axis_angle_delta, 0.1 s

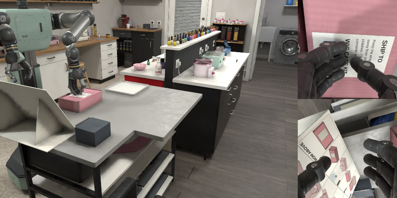R 465 -256 207, 32 1 -95, -1 100 1, 46, tips 0 -33 145, 23 31 147, 0 31 146, -23 31 147. L 582 16 86, 8 2 -100, 96 28 8, 5, tips 0 13 145, 23 -9 146, 0 -9 146, -23 -10 146. Base. Camera 1817 -785 588, -60 71 -36, 76 65 1

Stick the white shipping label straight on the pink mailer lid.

right position: 0.1 -0.1 0.0; rotation: -0.44 0.89 0.11 0.6; gripper: 4.6; thumb: 0.0 -0.1 0.0; index: 0.0 0.0 0.0; middle: 0.0 0.0 0.0; ring: 0.0 0.0 0.0
left position: -0.5 -0.2 0.7; rotation: -0.34 0.94 0.06 0.3; gripper: 0.8; thumb: 0.0 0.0 -0.1; index: 0.0 -0.4 0.2; middle: 0.0 -0.4 0.2; ring: 0.0 -0.2 0.2
